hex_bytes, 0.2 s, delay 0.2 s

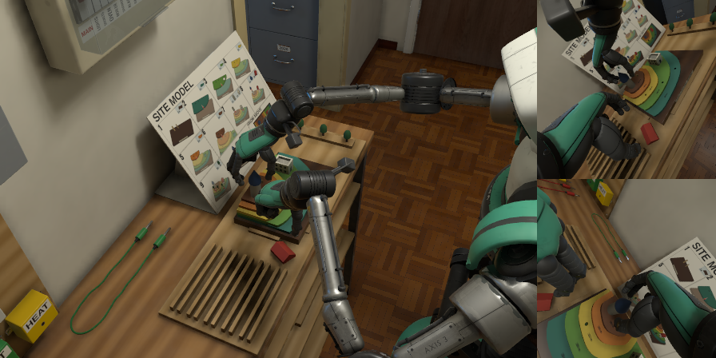R -67 843 865, 2 100 -1, -100 1 -9, 48, tips 15 15 124, 24 79 126, 7 78 126, -10 40 66, -21 39 59. L -3 836 726, -1 100 -1, 60 0 -80, 65, tips 15 -7 124, 24 -87 125, 6 -87 125, -10 -40 66, -22 -39 59. Base. Camera 973, -3 70 71, 100 4 0

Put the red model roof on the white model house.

71976370B8008008007F4800800800800800800800800800800800800800800800800800800800800800521800800800800800800800800800800800800800800800800800800
